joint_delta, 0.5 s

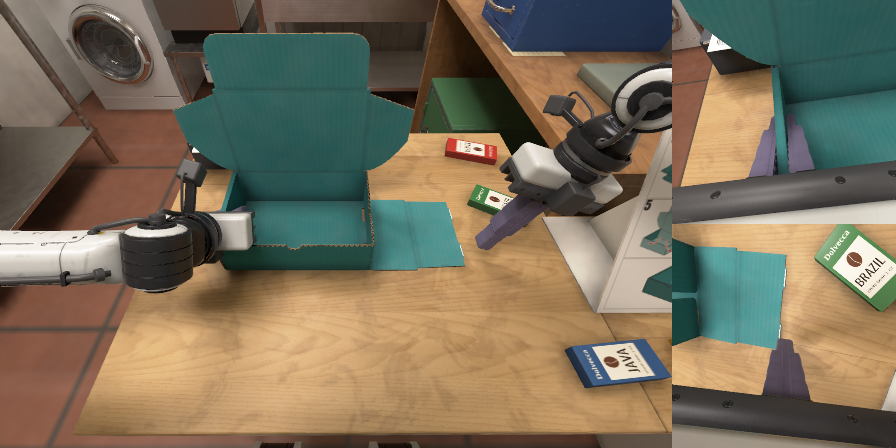R joints 115 60 -125 108 -69 63 -139, 434 -245 50, 1 29 -96, -4 -96 -29, 0. L joints 74 51 -101 128 16 -76 94, 514 184 22, 77 0 -64, 1 -100 0, 9. Torso joints 294. Base. Head 0 52. Camera 145 0 456, 62 0 -78, 0 -100 0

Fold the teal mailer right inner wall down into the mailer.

R435499520495461472505501 L563485541448717512400499 T501 B500500500
